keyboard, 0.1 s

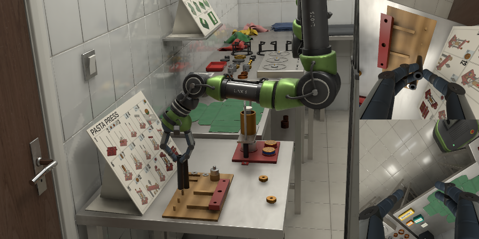R 551 411 2166, 0 100 0, -72 0 -70, 64, tips 0 -41 145, 12 40 147, -12 40 147. L -42 604 1432, 0 100 0, -100 0 9, 7, tips 0 14 144, 12 -9 145, -12 -12 146. Base. Camera 1522, -2 32 95, 100 7 0

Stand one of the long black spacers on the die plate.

L> d6 r20 w4 l1 x7
